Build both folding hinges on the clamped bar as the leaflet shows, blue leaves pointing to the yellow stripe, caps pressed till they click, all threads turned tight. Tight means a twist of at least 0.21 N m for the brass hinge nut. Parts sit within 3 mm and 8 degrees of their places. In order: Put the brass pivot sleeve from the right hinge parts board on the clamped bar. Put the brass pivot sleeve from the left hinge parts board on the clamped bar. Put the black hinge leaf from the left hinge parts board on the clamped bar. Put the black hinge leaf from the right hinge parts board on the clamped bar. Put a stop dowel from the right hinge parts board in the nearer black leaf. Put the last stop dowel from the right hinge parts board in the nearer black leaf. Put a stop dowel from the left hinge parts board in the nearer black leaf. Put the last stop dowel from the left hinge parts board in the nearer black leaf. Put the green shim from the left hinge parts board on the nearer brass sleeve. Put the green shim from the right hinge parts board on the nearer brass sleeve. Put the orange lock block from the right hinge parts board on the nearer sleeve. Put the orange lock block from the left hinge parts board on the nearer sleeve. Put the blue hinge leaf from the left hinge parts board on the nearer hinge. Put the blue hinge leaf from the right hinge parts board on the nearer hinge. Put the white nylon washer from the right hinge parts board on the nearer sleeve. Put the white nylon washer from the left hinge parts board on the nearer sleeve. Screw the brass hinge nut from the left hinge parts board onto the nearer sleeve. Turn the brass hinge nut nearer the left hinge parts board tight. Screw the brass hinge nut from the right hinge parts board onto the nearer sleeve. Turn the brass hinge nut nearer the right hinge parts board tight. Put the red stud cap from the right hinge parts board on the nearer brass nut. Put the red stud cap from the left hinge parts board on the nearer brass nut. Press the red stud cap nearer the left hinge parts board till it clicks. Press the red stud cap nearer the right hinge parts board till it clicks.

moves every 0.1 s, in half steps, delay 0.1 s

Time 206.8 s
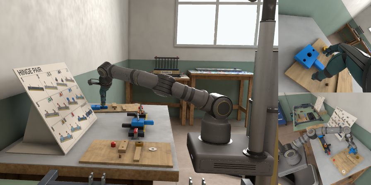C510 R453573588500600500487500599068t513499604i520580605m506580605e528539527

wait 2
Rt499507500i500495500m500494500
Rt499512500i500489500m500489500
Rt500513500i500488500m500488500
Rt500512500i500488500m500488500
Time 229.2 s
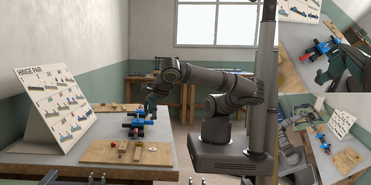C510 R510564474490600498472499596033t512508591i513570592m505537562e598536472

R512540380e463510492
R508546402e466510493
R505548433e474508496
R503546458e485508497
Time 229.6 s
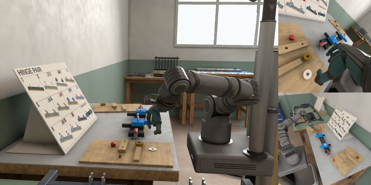C510 R512570453490600498472499596033t512508591i513570592m505537562e592537471

R501534479
R500524492
hold
R498506502500498500500
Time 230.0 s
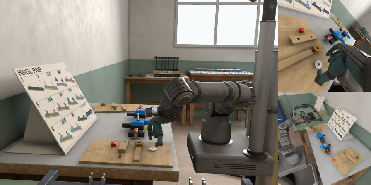C510 R513577448490599497472500596033t512508591i513570592m505537562e590539471

hold
hold
hold
R498510500t500503499i500497499
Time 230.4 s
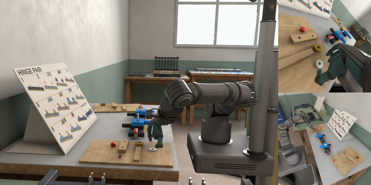C510 R513577448490599497472500596033t512508591i513570592m505537562e590539471

R498522500t501505499i501495499
R498528500t501505499
R498524502t501505500i501495500
R498514502t500505500i500495500
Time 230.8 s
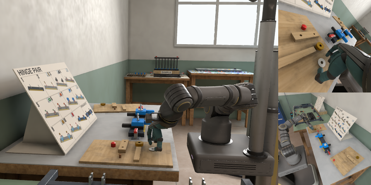C510 R512581447490599497472500596026t513512591i513566591m505537562e591540470

Rt500504500i500495500
Ri500495500
Ri501495500
Rt501501500i501495500
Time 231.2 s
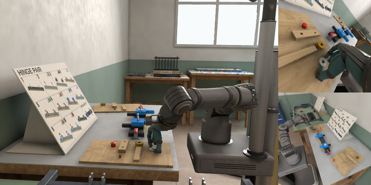C510 R512582447490599497472500596019t513517590i514560591m505537562e591541470

Rt501502500i501495500
Rt501504500i501496500
Rt500505500i500496500
Ri500496500
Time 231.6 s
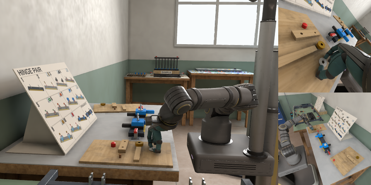C510 R512582447490599497472500596014t514519590i515554591m505537562e591541470

Ri500496500
Rt500501499i500499499
Rt500503499i500497498m500500497
R498496502
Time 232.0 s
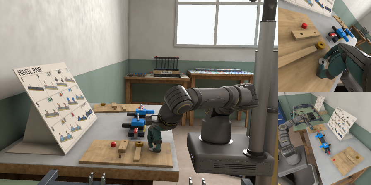C510 R512582447490599497472500596012t514521590i515553592m505537562e591541470

R498486502t500504499i501495498
R497466507t500503499m500500497
R497448513
R490430539
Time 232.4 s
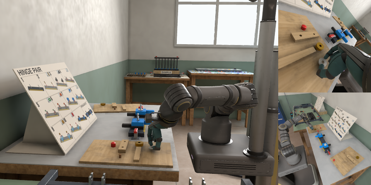C510 R512579448490600497472500596011t514522591i515554591m505537558e591540470

R483422568m500500497
R475426598
R471440615
R469458626
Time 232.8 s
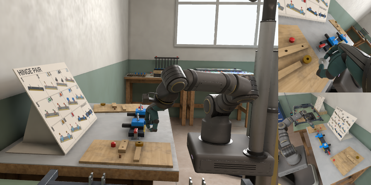C510 R510567459490599497471500596011t514522591i515554592m505537555e592534473

R468468628
R468478630
R468484630
R470492622
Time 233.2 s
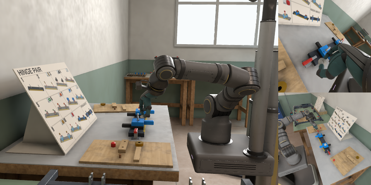C510 R505562480491600497471500596011t514522591i515554592m505537555e594528476

R473498607
R478506583
R485510561
R490512539
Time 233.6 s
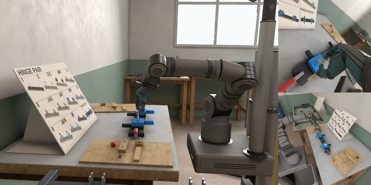C510 R501562497491600497472500596011t514522591i515554592m505537555e593524479

R495512522
hold
hold
hold
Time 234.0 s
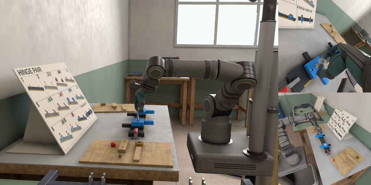C510 R500563500491600497472500596011t514522591i515554592m505537555e593523479

hold
R498500502
R499502504
R499506504
R499510504
R498512502
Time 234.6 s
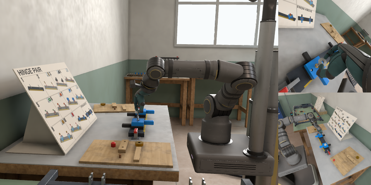C510 R500564501490600497472500596011t514522591i515554592m505537555e593523479

R498514502
R500514502
R500514502
R500514502
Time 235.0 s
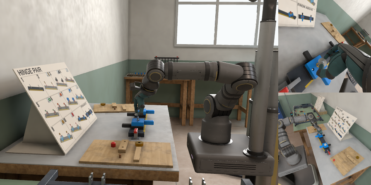C510 R500566501490600497472500596011t514522591i515554592m505537555e593524479

R498514502
R498514502
R498514502
R498514502
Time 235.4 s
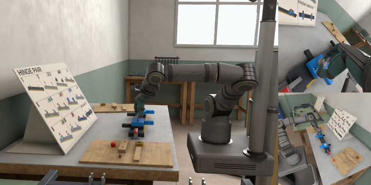C510 R500569501490600497472500596011t514522591i515554592m505537555e593524478

R498514502
R498514502
R498510502
hold
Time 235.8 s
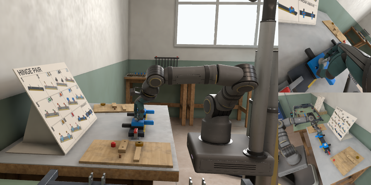C510 R500571501490600497472500596011t514522591i515554592m505537555e593525478

hold
hold
R500500502t499502498i501496499
R500502502t499501500i500498500
Rt500499500i500501500
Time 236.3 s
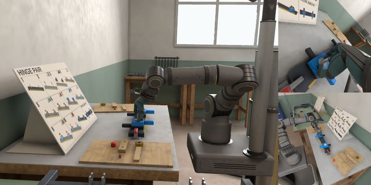C510 R500572501490600497472500596011t514522591i515554592m505537555e593525478

R498500500t500498500
R498490500t500497500i500503500
R498478502t500495500i499507500m500500502
R498458502t499493500i498509500m500500505
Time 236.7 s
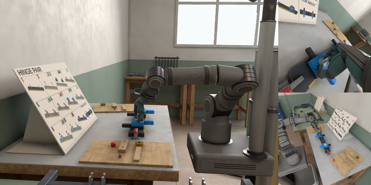C510 R500572500490600497472500596013t514520591i515555592m505537555e593525478

R498446502t500495499m500500505
R498442502m500500505
R498450502
R500468502m500500502
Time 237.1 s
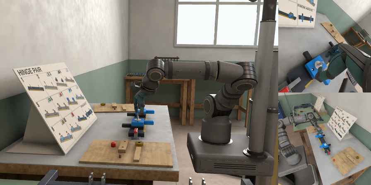C510 R500564500490599497471500596023t514514590i513564592m505537560e593523479

hold
Rm500500501
R498498502t499500500
hold
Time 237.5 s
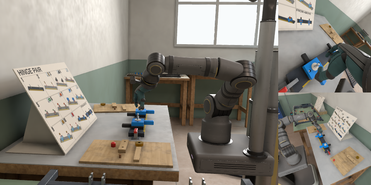C510 R500560500490600497472500596024t514514590i513564592m505537562e593522480

hold
Rt500500501i500501501
Rt501497507i499506508
Rt502488513i499515513
Rt502480512i500520510
Rt500480507i501515505
Rt499487502i501510500
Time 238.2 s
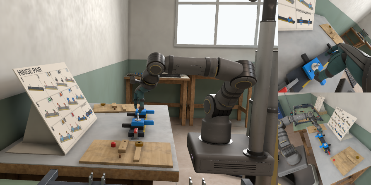C510 R500560500490600497472500596041t515504602i512579604m505537562e592522480

Rt498493499
hold
hold
hold
